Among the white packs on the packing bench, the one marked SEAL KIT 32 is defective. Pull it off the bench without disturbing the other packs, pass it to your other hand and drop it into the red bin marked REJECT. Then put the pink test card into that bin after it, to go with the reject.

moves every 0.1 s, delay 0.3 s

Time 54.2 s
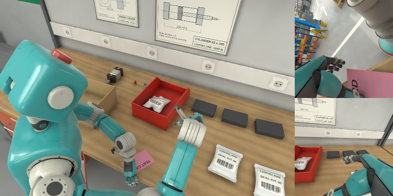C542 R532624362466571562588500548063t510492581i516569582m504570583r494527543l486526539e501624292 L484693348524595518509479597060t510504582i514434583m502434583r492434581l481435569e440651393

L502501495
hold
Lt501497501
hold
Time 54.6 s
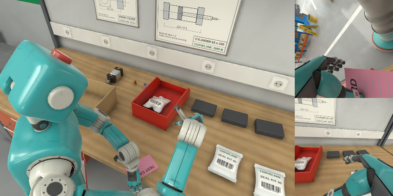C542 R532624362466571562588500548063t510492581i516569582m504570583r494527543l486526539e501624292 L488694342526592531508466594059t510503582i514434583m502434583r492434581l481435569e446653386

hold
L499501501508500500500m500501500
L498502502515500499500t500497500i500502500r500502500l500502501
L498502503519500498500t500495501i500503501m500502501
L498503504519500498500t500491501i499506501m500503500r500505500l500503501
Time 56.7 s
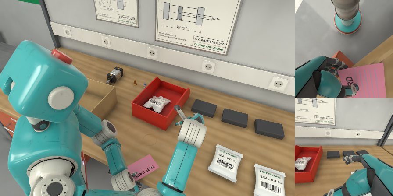C542 R532624362466571562588500548063t510492581i516569582m504570583r494527543l486526539e501624291 L486694346530549582505413550029t510489582i514451583m503450583r492452581l482450572e455653371

L498496499t500495500i500506500m500506500r500506499l500505500
L498497499t500495500i500506500m500506500r500506499l500505500
Lt500495500i500507500m500506500r500506500l500505500
L498499500t500495500i500507500m500506500r500505500l500505500
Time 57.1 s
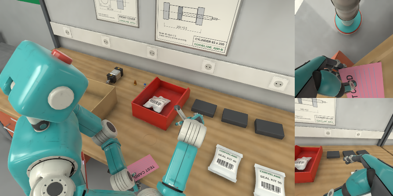C542 R532624362466571562588500548063t510492581i516569582m504570583r494527543l486526539e501624291 L485692345530549582505414550016t510483582i514458583m503457583r492459581l482457572e455653371

Lt500495500i500506499m500506500r500504500l500505500
Lt500494500l500504500
Lt500494498i500503499m500501499r500505500l501506500
Lt501488495i499506498m500501498
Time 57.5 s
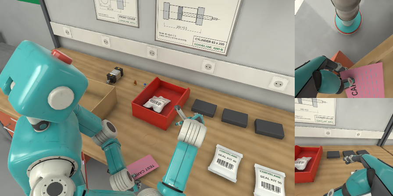C542 R532624362466571562588500548063t510492581i516569582m504570583r494527543l486526539e501624291 L485692345529549582505413550003t510478582i514466583m503465583r492466580l482463572e455653371

Lt502484492i499509496m500503497r501504499
L499500501t502484493r501504498
L498500501i500507497m500502499
Lt501486494r501504498
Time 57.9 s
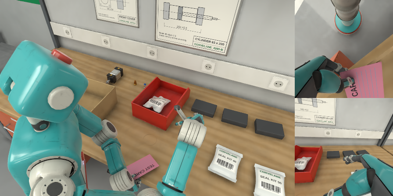C542 R532624362466571562588500548063t510492581i516569582m504570583r494527543l486526539e501624291 L485692345530549582505413550000t510477582i513467583m502467582r491469581l482469572e455653371

hold
hold
L500492502496500497500
L502484504493500495500m501502499r502505498
L507476507490499492500
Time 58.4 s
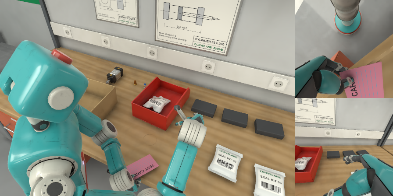C542 R532624362466571562588500548063t510492581i516569582m504570583r494527543l486526539e501624291 L485692345530549582505413550000t510477582i515468582m502467582r491470581l482470572e455653371

L513470511488499490500
L520465518487498489500
L524462523488498489500
L527461527489497489500t500486495i498508497m500501500r501502499
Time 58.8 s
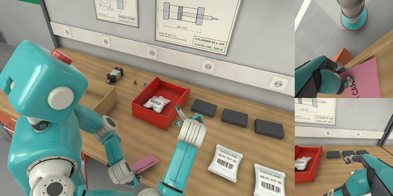C542 R532624362466571562588500548063t510492581i516569582m504570583r494527543l486526539e501624291 L488683348534556575495421561000t511476581i515468583m503468582r492472580l482470572e455651378

L528463530490496489500
L527465534491496490500
L526467536492496491500
L524469539493495491500
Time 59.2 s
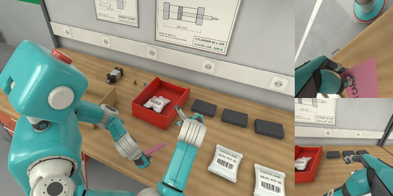C542 R532624362466571562588500548063t510492581i516569582m504570583r494527543l486526539e501624291 L498670357540562568483432572000t511476582i515467583m503468582r492472580l482470572e456647387

L523471541493494491500
L521474544494494491500
L519477546494493491500
L515480549494492492500
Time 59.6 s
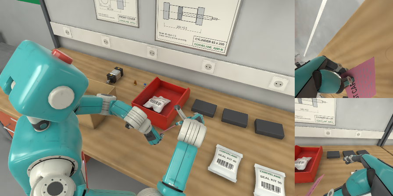C542 R532624362466571562588500548063t510492581i516569582m504570583r494527543l486526539e501624291 L511655375544564563468445577000t511476582i515468583m503468582r492472580l482470572e454637399

L512483551495491493500
L508488552495490493500r501503498
L504493553495489493500
L499499554494487494500
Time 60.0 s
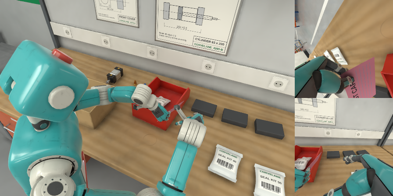C542 R532624363466571562588500548063t510492581i516569582m504570583r494527543l486526539e501624291 L518647396545564563454457577000t511476582i515468583m503468582r492472580l482470572e449632406

L495505553494486495500
L492514550494484497500
L490521545494484498500
L489528536494487499500
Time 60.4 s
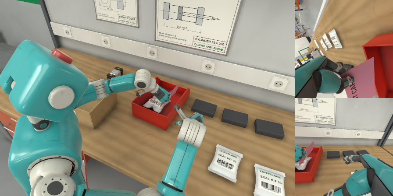C542 R532624363466571562588500548063t510492581i516569582m504570583r494527543l486526539e501624291 L518646416540565564439467572000t511476582i515468583m503468582r492472580l482470572e445630409

L489532527496490499500t500489496i499506498m500500499r501502499
L492531516498494500500t500496499i499502499m500500499r500501500
L495526506t500501500i500499500m500499500r500499500l500499500
L497515500t500503500i500497501m500497501r500497500l499496501
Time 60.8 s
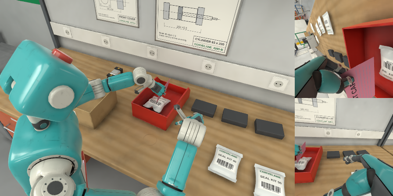C542 R532624363466571562588500548063t510492581i516569582m504570583r494527543l486526539e501624291 L514657435528570565424475560000t511476582i515468583m503468582r492472580l482470572e441631409

Lt500504499i500494501m500494501r500495500l499495500
Lt499516499i500477499m500483501r500478501l499478500
Lt499522500i500471499m500475501r499470500l500473499
Lt499516500i500478498m500479500r500476500l501477498
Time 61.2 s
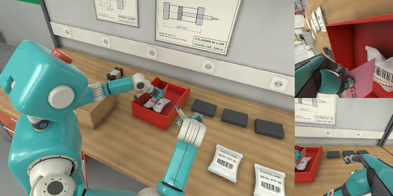C542 R532624363466571562588500548063t510492581i516569582m504570583r494527543l486526539e501624291 L513665437526571565423475558003t511479582i514467583m503466582r492470580l482468573e441633408

Lt500507500r500487499l501490498
Li499498500l501496499
hold
hold
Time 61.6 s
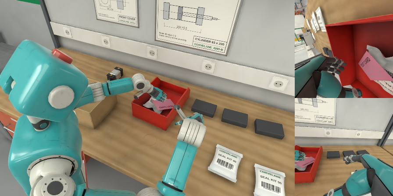C542 R532624363466571562588500548063t510492581i516569582m504570583r494527543l486526539e501624291 L513665437526571565423475558049t510499582i514440583m503442583r492442581l481440572e441634408

L499498497
L499498496
hold
hold
